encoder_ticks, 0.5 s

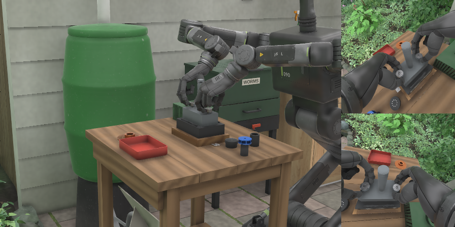R joints 112 33 -99 115 57 -76 115, 532 -51 121, 12 33 -94, 94 -34 0, 28, tips 15 25 124, 24 68 125, 6 69 126, -10 41 65, -21 39 59. L joints 115 40 -104 107 81 -45 60, 530 48 121, -12 -31 -94, -94 34 1, 29, tips 15 -25 124, 24 -68 125, 6 -69 125, -10 -41 65, -22 -39 59. Torso joints 181. Base. Camera 1423 1340 519, -48 -84 -26, -87 50 1
3323,2427,920,3361,2695,1185,3362,28,15,25,124,24,68,125,6,69,126,-10,41,65,-21,39,59,3353,2508,865,3266,2969,1532,2731,29,15,-25,124,24,-68,125,6,-69,125,-10,-41,65,-22,-39,59,181,0,0,2048

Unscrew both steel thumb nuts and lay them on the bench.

3327,2249,914,3255,2784,885,3754,28,15,25,124,24,68,125,6,68,126,-10,40,66,-21,39,59,3225,2456,1011,3032,3378,1401,1967,29,15,-26,124,24,-68,125,6,-68,125,-10,-40,66,-21,-39,59,183,0,0,2048
